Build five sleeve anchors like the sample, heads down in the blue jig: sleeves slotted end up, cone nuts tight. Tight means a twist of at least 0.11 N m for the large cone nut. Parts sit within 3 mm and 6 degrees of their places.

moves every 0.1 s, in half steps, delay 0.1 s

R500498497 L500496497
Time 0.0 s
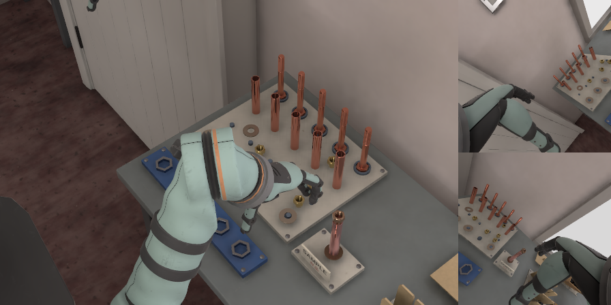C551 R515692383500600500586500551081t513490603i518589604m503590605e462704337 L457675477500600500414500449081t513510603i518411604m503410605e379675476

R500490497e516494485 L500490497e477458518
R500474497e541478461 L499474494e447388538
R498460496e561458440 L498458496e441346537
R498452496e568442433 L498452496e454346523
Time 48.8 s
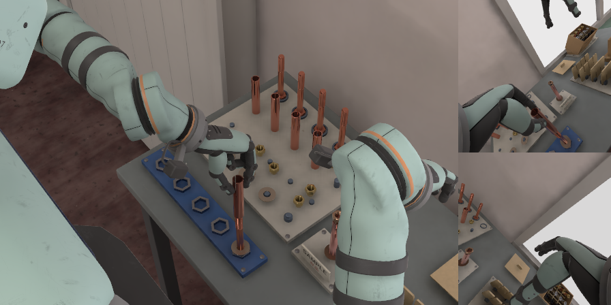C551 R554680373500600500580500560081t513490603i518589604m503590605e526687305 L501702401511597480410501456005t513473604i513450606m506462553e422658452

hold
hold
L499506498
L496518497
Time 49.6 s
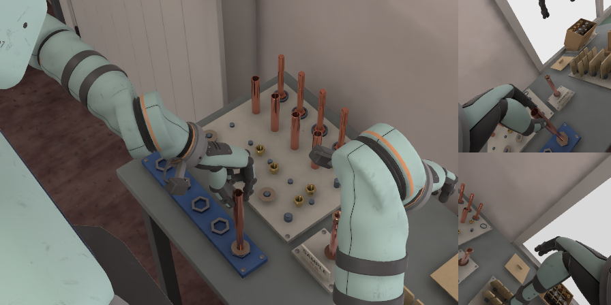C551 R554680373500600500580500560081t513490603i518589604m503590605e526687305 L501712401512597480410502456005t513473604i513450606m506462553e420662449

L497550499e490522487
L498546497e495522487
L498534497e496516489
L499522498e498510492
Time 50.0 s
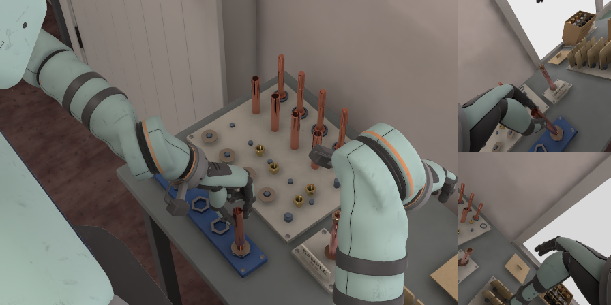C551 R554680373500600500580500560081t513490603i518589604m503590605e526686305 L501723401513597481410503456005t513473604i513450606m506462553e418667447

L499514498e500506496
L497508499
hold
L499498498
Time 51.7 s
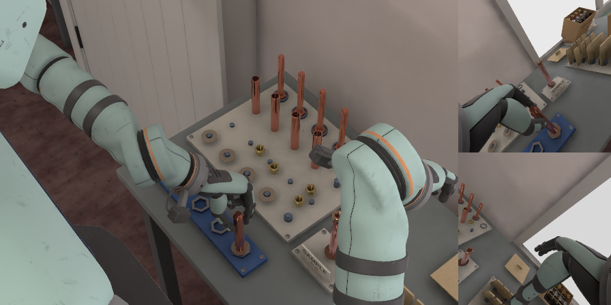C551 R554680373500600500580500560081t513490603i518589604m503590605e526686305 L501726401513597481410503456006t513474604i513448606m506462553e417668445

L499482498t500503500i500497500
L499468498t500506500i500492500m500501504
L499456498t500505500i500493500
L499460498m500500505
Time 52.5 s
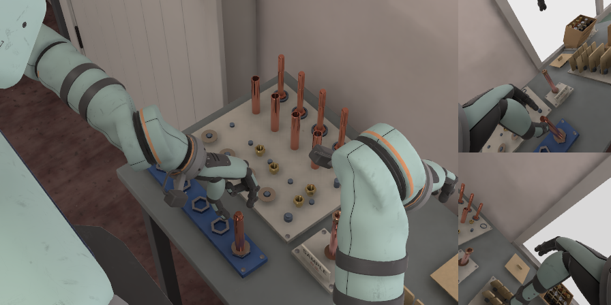C551 R554680373500600500580500560081t513490603i518589604m503590605e526686305 L501716401513597481410503456017t513481604i513440605m506463560e418665448

hold
Lm499500501e491514491
Le471548468
Le455572445
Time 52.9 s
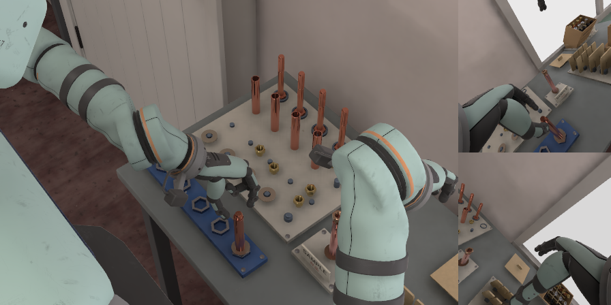C551 R554680373500600500580500560081t513490603i518589604m503590605e526686305 L501716401513597481410503456017t513481604i513440605m505463562e417666447

L498496497e454580430
Le458578416
Le465576405
Le474570396
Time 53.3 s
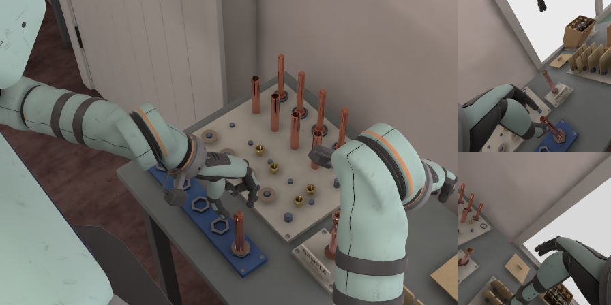C551 R554680373500600500580500560081t513490603i518589604m503590605e526686305 L501716401513597480410503456017t513481604i513440605m505463562e407682433

Le482564386
L500498500e491550390
Le498526435
hold
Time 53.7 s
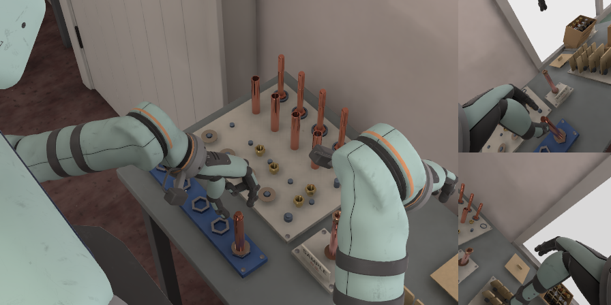C551 R554680372500600500580500560081t513490603i518589604m503590605e526686305 L501716401513597480410503456017t513481604i513440605m505463562e403696409

L499498498
hold
hold
Lt500501500i500499500m500500501
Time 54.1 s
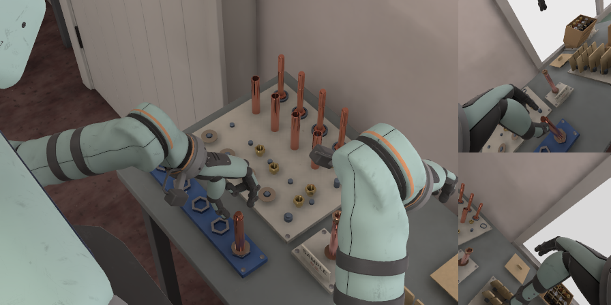C551 R554680373500600500580500560081t513490603i518589604m503590605e527686305 L501716401513597481410503456017t513481604i513440605m505463562e403697407

Lt499508501i501491501m500499510
Lt499518501i501481501m499490529
Lt500523500i503477500m499465540
Lt501522498i505482498m500453532
Lt501515497i505488497m501456516
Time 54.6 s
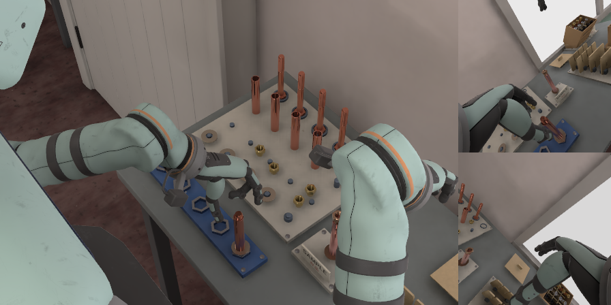C551 R554680372500600500580500560081t513490603i518589604m503590605e526686305 L501716401513597481410503456043t512495606i514423607m504456589e403697407

Li504494498m502476502
Lt500504499m501488500
hold
hold
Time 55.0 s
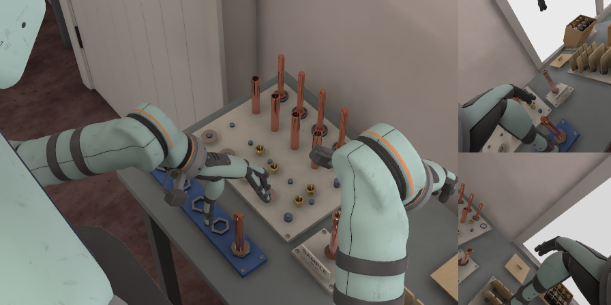C551 R554680373500600500580500560081t513490603i518589604m503590605e526686305 L501716401513597481410503456081t513510603i519415605m505413605e403697407

hold
L502488503t500491501i501503500m500505500
L509476509502500499500t500485501i501508500m500511500
L526470527503502498500t500484501i500509500m500512500
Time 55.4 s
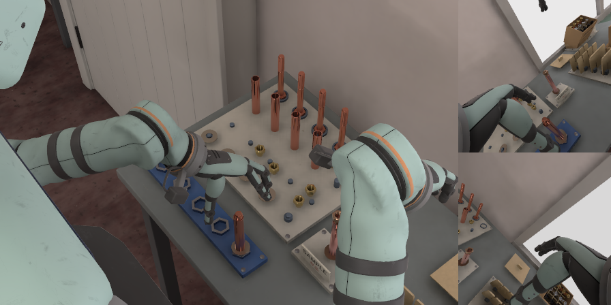C551 R554680372500600500580500560081t513490603i518589604m503590605e526686305 L501715402513597481410503456079t513507604i520417606m505413605e404697407

L543468549506506499500t500487500i500506499m500512500
L556474563507508501500t500487500i500507499m500512500
L562480571509508500500t500486500i500509499m500512500
L566484573508510498500t500487500i500510500m500512500
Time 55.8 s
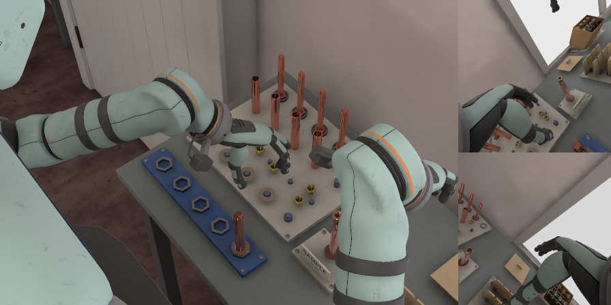C551 R554680373500600500580500560081t513490603i518589604m503590605e527686305 L512710413512598485408505460050t513490604i520427606m505428605e414694415

L566488573508510498500t500496500i500511500m500512500
L564492574510508497500t500497500i500511500m500505500
L564496574510508497500t500498500i500505500m500505500
L566500573510508497500t500501500i500501500m500501500
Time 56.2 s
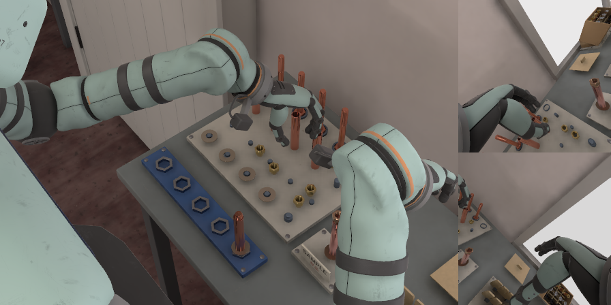C551 R554680373500600500580500560081t513490603i518589604m503590605e526686305 L527708430513599490406509467030t513482605i520440605m505439605e426687426

L565504571508508498500t500496499i500501499m500504499
L562510571508508498500t500499500i500502500m500502500
L557514564510508497500t500497500
L543518547t500494499i500503500m500502499
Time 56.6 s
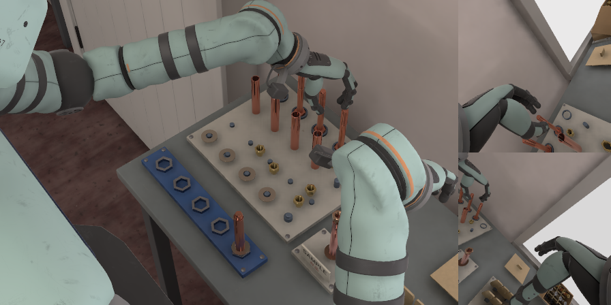C551 R554680373500600500580500560081t513490603i518589604m503590605e526686305 L541710447513599494404511474025t513479604i520441605m505442605e439678432

L525520528t499500500i500501500m501500500
L509518511t500501500m501500500
L501512502502500499500m500499501
L499506498
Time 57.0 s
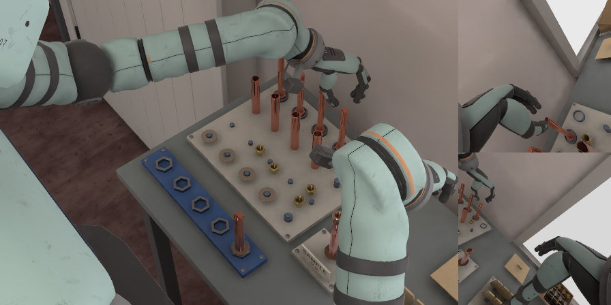C551 R554680373500600500580500560081t513490603i518589604m503590605e526686305 L546714452514599496404512475023t513478604i520443605m506443605e446674432

hold
hold
L497508499
L498520497
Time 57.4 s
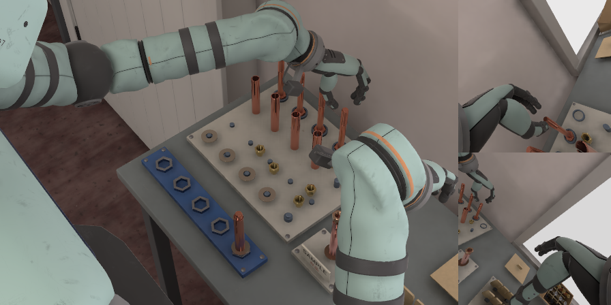C551 R554680373500600500580500560081t513490603i518589604m503590605e526686305 L546715452514599496404512475024t513479604i520443605m505442606e447674432

L498532497
L498538497
L499530498
L499518498
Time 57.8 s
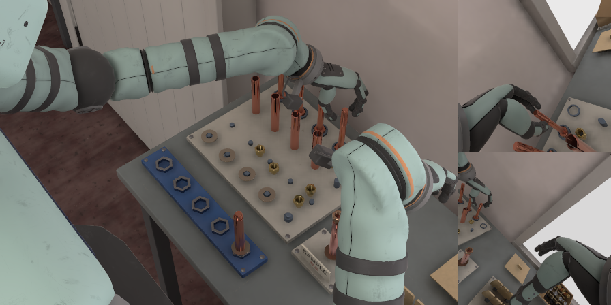C551 R554680373500600500580500560081t513490603i518589604m503590605e526686305 L546723452514599496404512475024t513479604i520443605m505442606e447675430

L499506498
hold
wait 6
Lt500496500i500505500m500506500
hold
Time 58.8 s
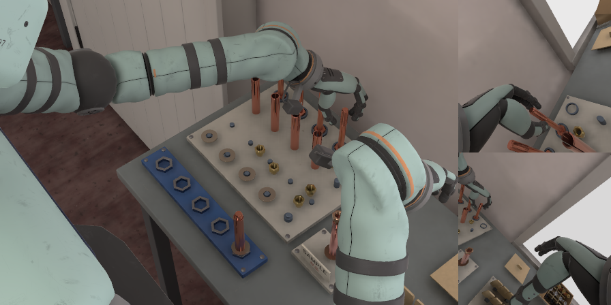C551 R554680373500600500580500560081t513490603i518589604m503590605e526686305 L546725452514599496404512475024t513479604i520443605m505442606e448676429

Lt500496500i500505500m500506500
Lt500496500i500505500m500506499
Li500505500m500506500
Lt500497500i500505500m500505500
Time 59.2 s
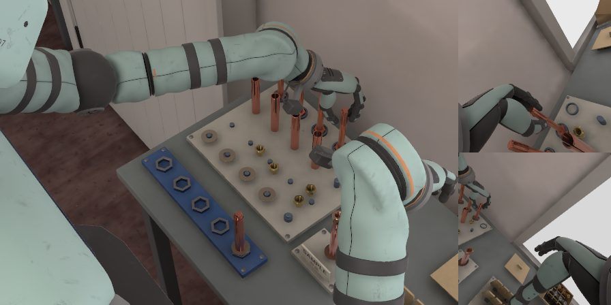C551 R554680373500600500580500560081t513490603i518589604m503590605e526686305 L546725452514599496404512475014t513475604i520448605m505449605e448676429

Lt500496500i500505500m500505500
Li500505500m500506500
Lt500501500i500506500
Lt500497499i499502499m500501499
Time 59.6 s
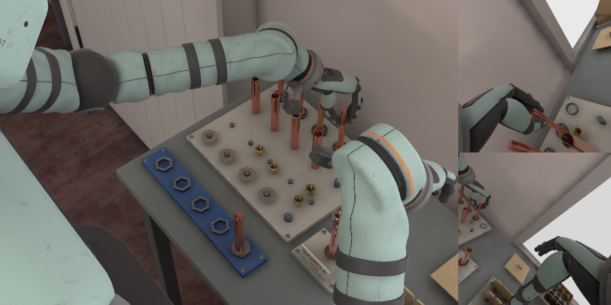C551 R554680373500600500580500560081t513490603i518589604m503590605e526686305 L546725452514599496404512475006t513472605i520453606m505454606e448676429

Lt500492498i499503498m500502498
Lt501487496i498504497m500502497
hold
Lt501487496i499507497m499506497
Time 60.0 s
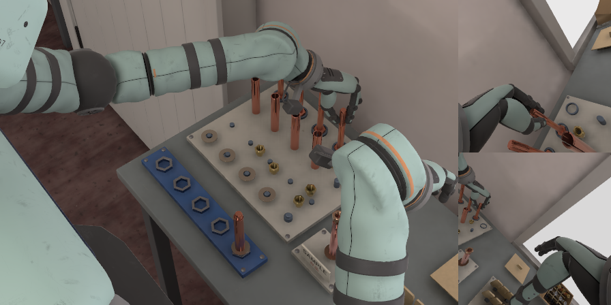C551 R554680373500600500580500560081t513490603i518589604m503590605e526686305 L546725452514599496404512475004t513471604i520454606m506456605e448676429

Lt501489497
hold
Lm500505498
L497488499i497509497
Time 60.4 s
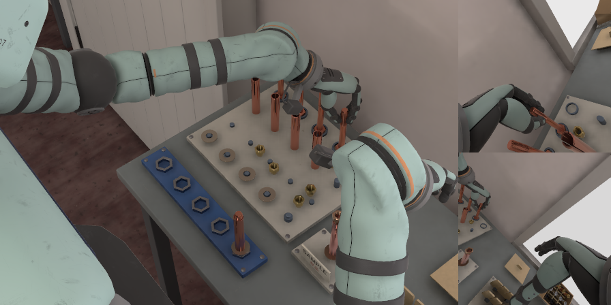C551 R554680373500600500580500560081t513490603i518589604m503590605e526686305 L546725452514599496404512475001t513469604i521453606m505458604e448676429

L497476499m500501500
L495458496501502502500
L494434494501504502500
L487414489500506500500
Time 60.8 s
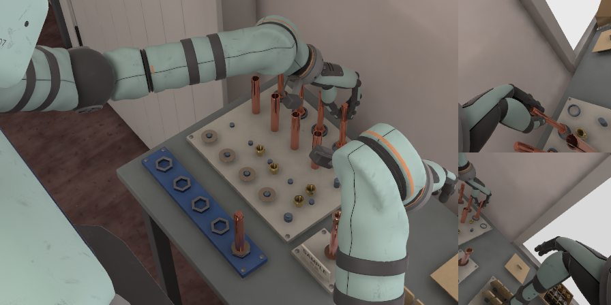C551 R554680373500600500580500560081t513490603i518589604m503590605e526686305 L546721452513599497404512476001t513469604i521453606m505458604e447675430

L476402481500508500500
L461402471500510500500
L448410460498510501500t502490497i497510496
L436426451498510501500
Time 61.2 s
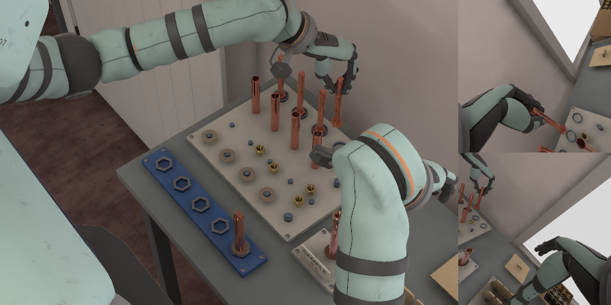C551 R554680373500600500580500560081t513490603i518589604m503590605e526686305 L541701449513599497403512481001t513469604i521453606m505458604e441673436

L426442445498512501500
L418460440498512501500
L414478436499510503500
L414498436499510503500e432518497
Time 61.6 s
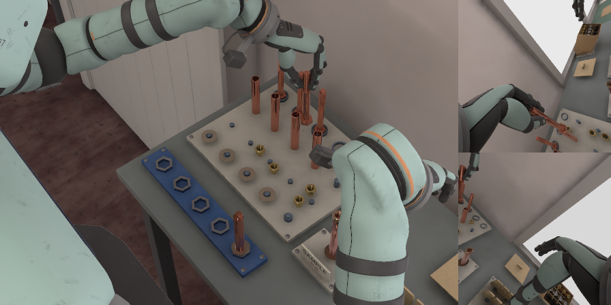C551 R554680373500600500580500560081t513490603i518589604m503590605e526686305 L526689437513599495401512489001t513469604i521453606m505458604e428674440

L415514435499512503500e428524485
L416530437499512503500m501500500
L421546441498510501500
L431562447498510501500
